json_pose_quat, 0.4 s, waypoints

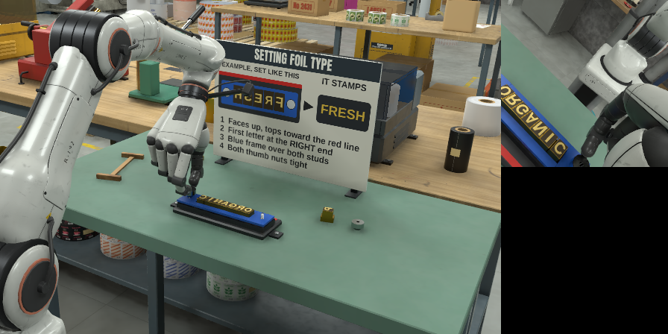R 565 -29 44, 0 0 -100, -100 -7 0, 7, tips 26 46 154, 26 85 157, 9 64 88, -14 61 80, -31 59 73. Base. Camera -450 -521 553, 88 31 -37, 35 -94 4
{"arm": {"position": [0.565, -0.029, 0.044], "rotation": [0.002, 0.731, -0.683, 0.001], "gripper": 0.007, "thumb": [0.026, 0.046, 0.154], "index": [0.026, 0.085, 0.157], "middle": [0.009, 0.064, 0.088], "ring": [-0.014, 0.061, 0.080], "little": [-0.031, 0.059, 0.073]}, "base": [0.000, 0.000, 0.000]}

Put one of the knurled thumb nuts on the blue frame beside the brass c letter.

{"arm": {"position": [0.568, -0.028, 0.041], "rotation": [-0.005, 0.438, -0.899, -0.003], "gripper": 0.000, "thumb": [0.025, 0.053, 0.151], "index": [0.027, 0.077, 0.154], "ring": [-0.014, 0.061, 0.079], "little": [-0.030, 0.059, 0.073]}}
